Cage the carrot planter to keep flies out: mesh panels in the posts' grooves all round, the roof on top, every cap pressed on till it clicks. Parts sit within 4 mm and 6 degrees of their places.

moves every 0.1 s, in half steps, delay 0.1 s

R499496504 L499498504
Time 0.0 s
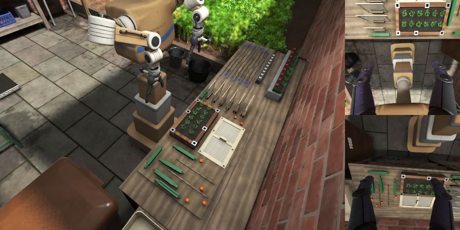C552 R484677429500600500554500584126t500426646i500574647e440581411 L540655488500600500446500416126t500575646i500426647e546575543

B500498501
B498493505
R499498501 B497487510
B495480516
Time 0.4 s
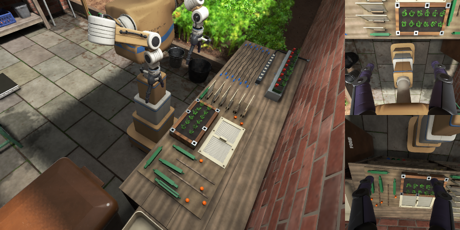C552 R484676428500600500553500585126t500426646i500574647e439581409 L539655488499600500447500415126t500575646i500426647e543575542

B494473520
B493467524
B492462528
B490456533
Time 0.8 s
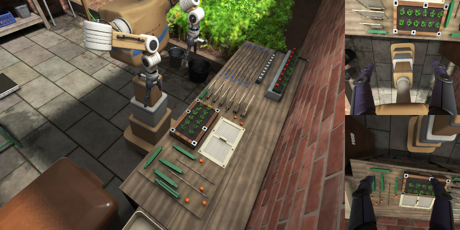C552 R482676421500600500548500588126t500426646i500574647e439581401 L533655484500600500452500412126t500575646i500426647e537575539

B490452536
B489449539
B489446540
B488444542
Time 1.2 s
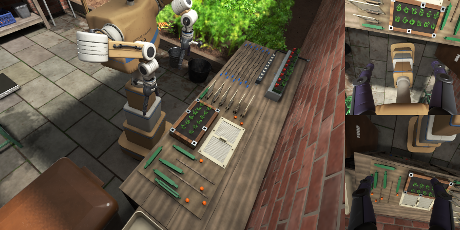C552 R480676406500600500537500593126t500426646i500574647e440581379 L523655475500600500463500407126t500575646i500426647e518575529

B489444541
B489445541
B489446541
B489447540
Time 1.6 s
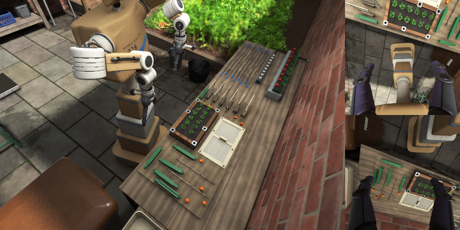C552 R479677390500600500525500597126t500426646i500574647e443581360 L514655464500600500475500403126t500575646i500426647e503575518

B489449538
B490453535
B491458532
B492463527
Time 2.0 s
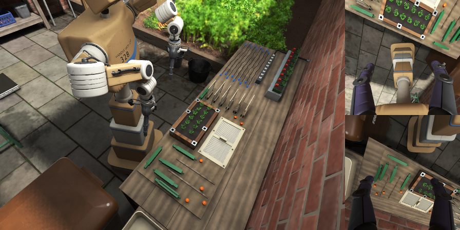C552 R480677378500600500516500599126t500426646i500574647e447581347 L508655455500600500484500401126t500575646i500426647e493575509

B493468524
B494475519
B496481514
B497487509
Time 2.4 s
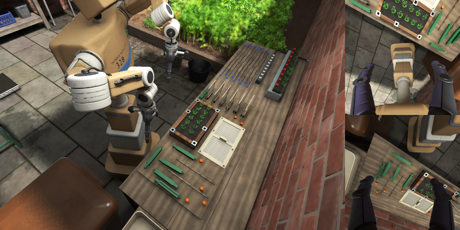C552 R482677370500600500509500600126t500426646i500574647e452580334 L504655449500600500491500400126t500575646i500426647e484575500

hold
hold
hold
hold
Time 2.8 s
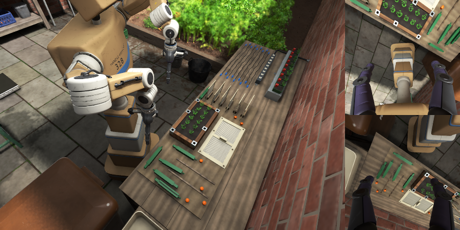C552 R482676370500600500508500600126t500426646i500574647e452580333 L504655448500600500492500400126t500575646i500426647e483575499

hold
hold
hold
hold
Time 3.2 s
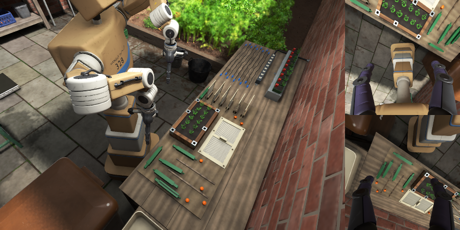C552 R482677369500600500508500600126t500426646i500574647e451581333 L503655448500600500492500400126t500575646i500426647e483575499

hold
R497500503 L497500503
R497508503e500500506 L497508503e498512494
R496520501e498504513 L497520503e498526494
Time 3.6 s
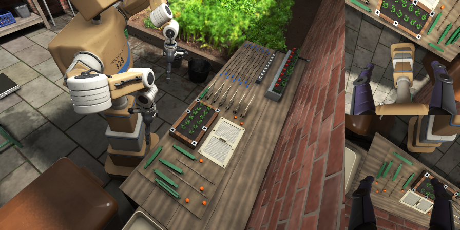C552 R482678369500600500508500600126t500426646i500574647e452581333 L503656448500600500492500400126t500575646i500426647e483576499

R497530503e498516513 L497532503e499538496
R499540503e502528512 L497542503e501546496
R499550503e506534511 L497552503e503550497
R499550503e505536509 L497552503e503550497
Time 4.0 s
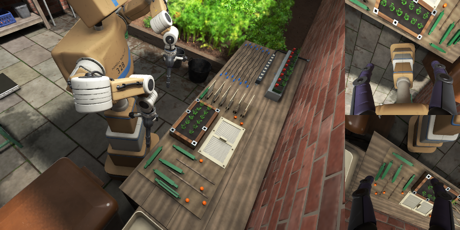C552 R482687369500600500508500600126t500426646i500574647e452585336 L503665448499600500492500400126t500575646i500426647e483585499

R497544503e503536508 L497546503e501548496
R497542503e502538506 L497542503e501546496
R497538503e501538504 L497538503e499544496
R497538503e501538504 L497538503e499544496
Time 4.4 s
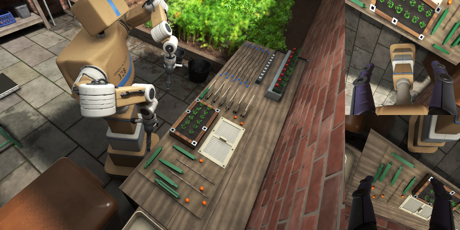C552 R482697369500600500508500600126t500426646i500574647e452593337 L503675448499600500492500400126t500575646i500426647e484594499

R498538501e502538506 L497540503e499544496
R498540501e502538506 L497540503e501544496
R499540503e504538505 L497540503e501544496
R497538503e502538506 L497540503e501544496
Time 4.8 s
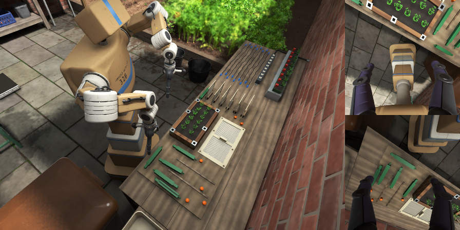C552 R482706369500600500508500600126t500426646i500574647e452601338 L503684448500600500492500400126t500575646i500426647e484603499

R497538503e502538506 L497540503e501544496
R497538503e502538506 L497540503e501544496
R499536503e502536506 L497538503e501544496
R499530503e498532505 L497530503e499540496
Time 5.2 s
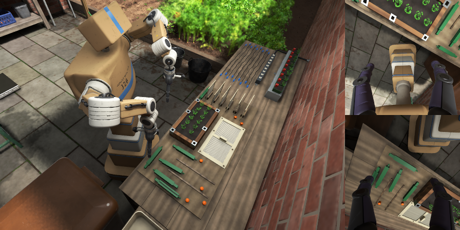C552 R482714369500600500508500600126t500426646i500574647e452608339 L503693448500600500492500400126t500575646i500426647e484612499

R497522503e494526506 L497522503e494532496
R497508503e498512505
Re501502502
hold
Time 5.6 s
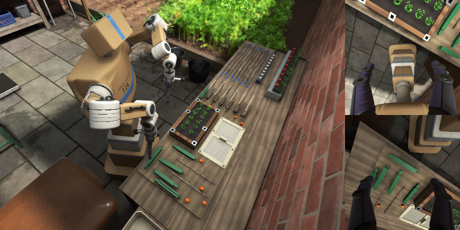C552 R482717369500600500508500600126t500426646i500574647e451611340 L503696448500600500492500400126t500575646i500426647e483616499

hold
hold
R501494491499506498500t500504500i500496500e495510487
R506486475501512496500t500512500i500488500e480520467
R511476447502524493500e453522453
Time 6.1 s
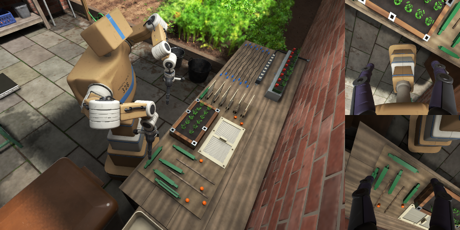C552 R482717368500600500511500599126t500428646i500571647e449613337 L503696448500600500492500400126t500575646i500426647e483616499

R513468423502538489500t500510500i500489500
R505466402508550487500t500507500i500490500e411524447
R498468388512560487500t500506500i500489500
R483486394519562489500t500505500i500489500
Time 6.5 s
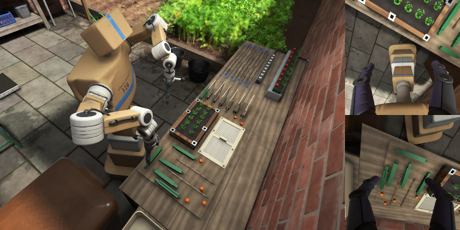C552 R485711350509599504540493591099t500441647i500557647e430619325 L503696448500600500492500400126t500575646i500426647e483616499

R472508412527560492500t500506500i500489500
R470532445533554497500t500507500i500489500
R473552478537542502500t500508500i500489500e453578477
R482570515541532507500t500508500i500489500e483558487
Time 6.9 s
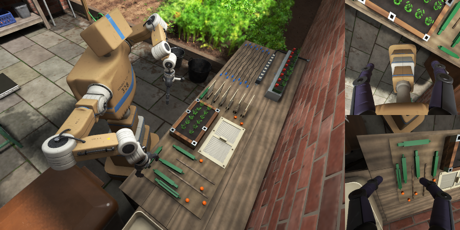C552 R480715335518596521572472564079t500449646i500544647e413639316 L503696448500600500492500400126t500575646i500426647e483616499

R492580548542522510500t500508500i500488500e509560488
R502580576539510514500t500508500i500488500e533598490
R512574591534498513500t500507500i500494500e547642496
R518562604528488513500t500511500i500495500e568656512
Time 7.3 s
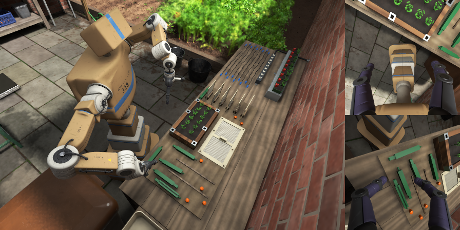C552 R480731346514588546582463545056t500459647i500531647e418658314 L503696448500600500492500400126t500575646i500426647e483616499

R526552614521476516500t500512500e598630530
R532540605508468516500t500503499i500493498e624574538
R536528587498462513500t500501499i500498499e632520542
R538518558485460512500t500507498i500490497e633478545
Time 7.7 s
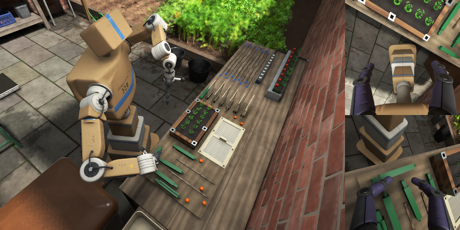C552 R485741365498582558578465552042t500469646i500527647e434675319 L503696448500600500492500400126t500575646i500426647e483616499

R542510523473460508500t500518496i500479493e627450552
R549502489465464502500t500500501i500503501e614434557
R553494464460472500500t500497502e596434561
R553494453459478498500e576440562
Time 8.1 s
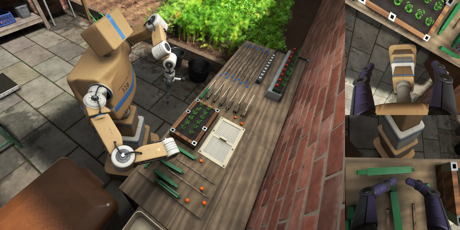C552 R495745370478590538560482578024t500476645i500517644e464664332 L503696448500600500492500400126t500575646i500426647e483616499

R548502451464484494500e561454552
R533512462475490494500i500502500e538472540
R516520479486494497500e525490527
R502520495493498498500e516500515
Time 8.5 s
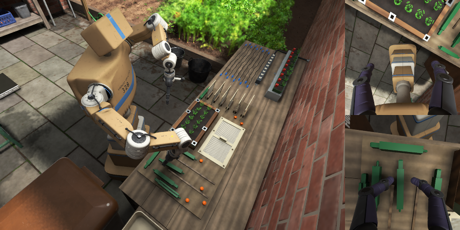C552 R504747360477596515551499586038t500472646i500527647e473657340 L503696448500600500492500400126t500575646i500426647e483616499

Re505502507
R497500503
hold
hold
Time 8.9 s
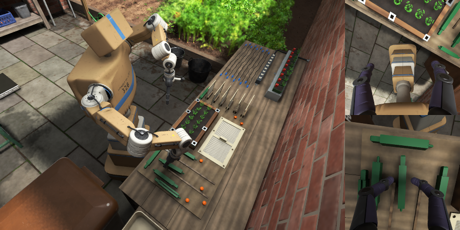C552 R505749360477597513551500586038t500472646i500527646e473657341 L503696448500600500492500400126t500575646i500426647e483616499

hold
R497496503
R495494504
R493494505
hold
R497496503
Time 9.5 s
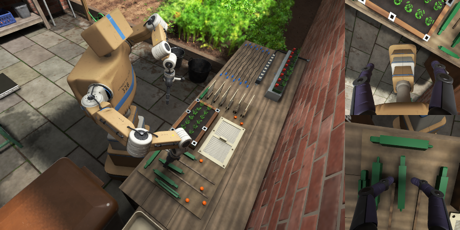C552 R504748360478597513551500586038t500472646i500527646e473657340 L503696448500600500492500400126t500575646i500426647e483616499

hold
hold
R496506501
R496516501
R498530501e512510515
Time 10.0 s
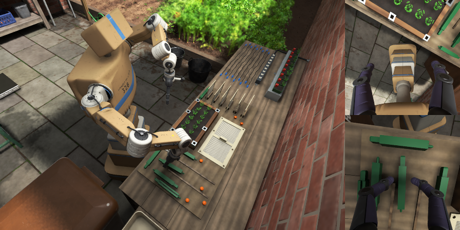C552 R504750360477597513551500586038t500472646i500527646e473658340 L503696448500600500492500400126t500575646i500426647e483616499

R501538502e513516519
R501536502e512520517
R498530501t500506499i500496500
R496522501t500513499i500488500
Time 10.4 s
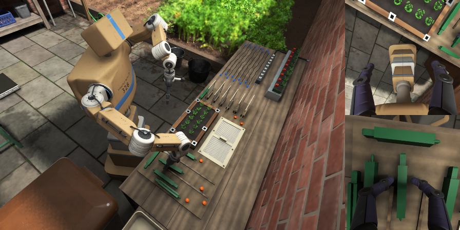C552 R505758360477596513551500586037t500473646i500526646e475661343 L503696448500600500492500400126t500575646i500426647e483616499

R496516501t500513500
R497508503t500505500i500495500
Rt500508497i500486495
Rt500520489i500469484
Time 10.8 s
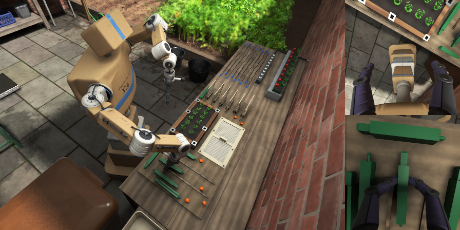C552 R505761360477597513551500586018t500483646i500518646e475663344 L503696448500600500492500400126t500575646i500426647e483616499

Rt500531481i500457471
Rt500533479i500454467
Rt500535478i500452464
Rt500535478i500450462
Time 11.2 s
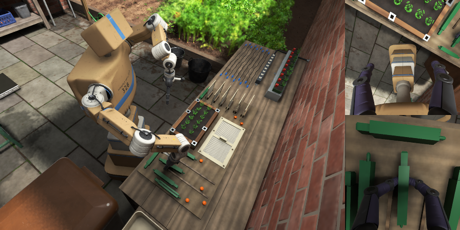C552 R505761360478597513551500586014t500486644i500516645e475663344 L503696448500600500492500400126t500575646i500426647e483616499

Ri500450461
hold
R498484501
R498468501500498500500
R502450506505496496500
R506440511510490492500
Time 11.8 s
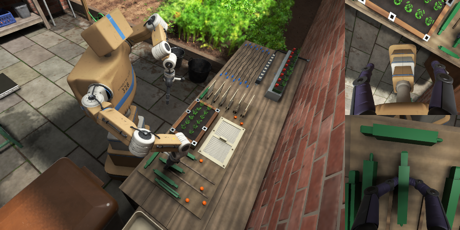C552 R505756360478597514550498587014t500486644i500516645e474660342 L503696448499600500492500400126t500575646i500426647e483616499

R516442515522482484500
R527452522531474474500
R533460526535468466500
R535464528535466462500
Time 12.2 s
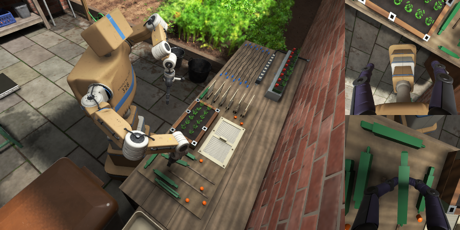C552 R511746364491595530531474591014t500486644i500516645e468656335 L503696448500600500492500400126t500575646i500426647e483616499

R536466529534468460500
R536468529531468457500
R536470529528468454500
R536472529525470453500
